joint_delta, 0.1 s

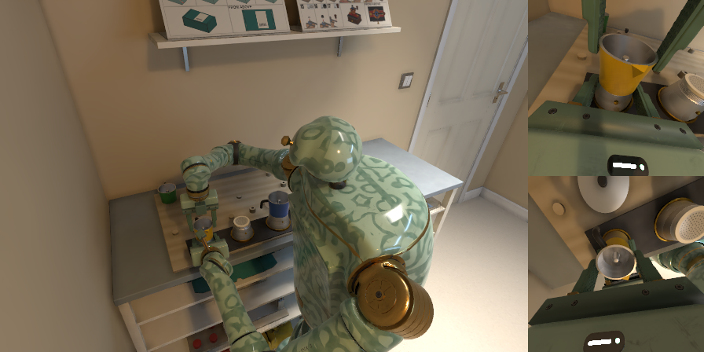R joints 77 61 -57 127 -142 135 -79, 401 -268 974, 0 0 -100, -100 -3 0, 64. L joints 53 -1 -73 90 -137 36 -21, 401 -265 910, 10 -95 -31, -99 -11 0, 61. Torso joints 279. Base. Camera 391 508 1637, -21 -82 -53, -97 25 0

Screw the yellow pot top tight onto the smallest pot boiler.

R499500500501500500786490 L501501501501495504503485 T499 B500500500
